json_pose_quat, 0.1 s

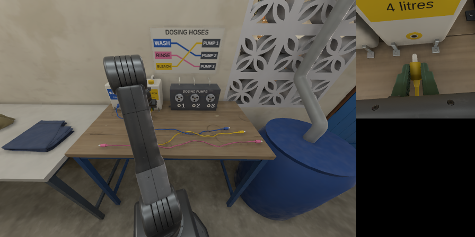R 713 -23 56, 55 -15 -82, -27 -96 0, 16. Base. Camera -84 -22 553, 77 -20 -61, -26 -97 0
{"arm": {"position": [0.713, -0.023, 0.056], "rotation": [0.042, 0.946, -0.128, 0.294], "gripper": 0.016}, "base": [0.000, 0.000, 0.000]}

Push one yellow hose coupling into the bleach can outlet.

{"arm": {"position": [0.717, -0.024, 0.056], "rotation": [0.042, 0.948, -0.128, 0.290], "gripper": 0.000}, "base": [0.000, 0.000, -0.001]}
